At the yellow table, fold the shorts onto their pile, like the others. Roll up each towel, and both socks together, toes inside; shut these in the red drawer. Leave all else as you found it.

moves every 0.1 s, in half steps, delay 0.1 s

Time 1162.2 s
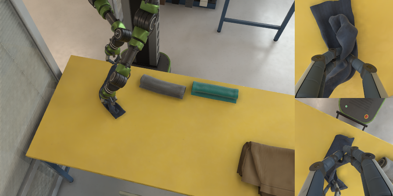C562 R438858501496600499596504526000t500490647i512507648m488506648e414799582 L431878441493600503408495461000t500508647i512492648m488492648e489779511

R490508514500502500500
R486510519
R483514522500504500500
R484518524
R484522524500504500500
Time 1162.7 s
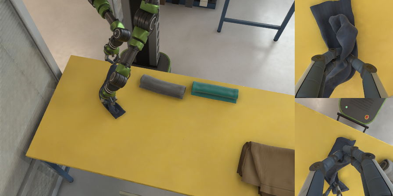C562 R436860504497600499597504525000t500490647i512507648m488506648e413799584 L431878441493600503408495461000t500508647i512492648m488492648e489779511

R488524522500504500500
R492526521500504500500
R495526522500504500500
R498528520500504500500
R500530519500504500500
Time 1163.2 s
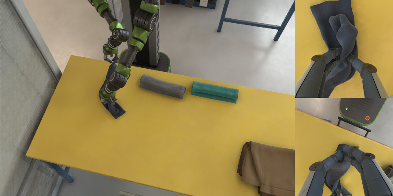C562 R433866508497600499598503522000t500490647i512507648m488506648e410799588 L431878441493600503408495461000t500508647i512492648m488492648e489779511

R501532516500504500500
R501532516500504500500
R503532512500506500500
R505532511
R509530506499506498500
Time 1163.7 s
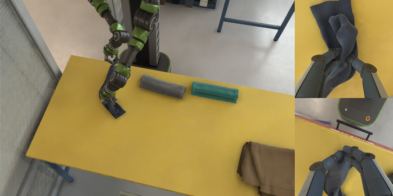C562 R433872511497600500598503519000t500490647i512507648m488506648e410799588 L431878441493600503408495461000t500508647i512492648m488492648e489779511

R509528504
R508522502500504500500
R506516501
R504508502
hold
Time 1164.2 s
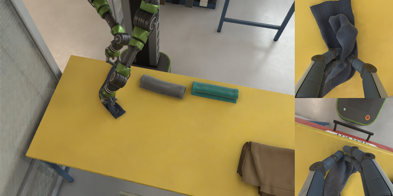C562 R434878512497600500599503516000t500490647i512507648m488506648e411799587 L431878441493600503408495461000t500508647i512492648m488492648e489779511

R501500502
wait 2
Rt500509496i500493497m500494497 Lt500491496i500507497m500506497
Rt500499498i500504498m500504498 Lt500502498i500497498m500497498
Rt500488499i500515499m500516499 Lt500514499i500486499m500486499
Rt500484499i500519499m500519499 Lt500518499i500483499m500483499
Rt500485500m500516500 Lt500516499i500485500m500485500
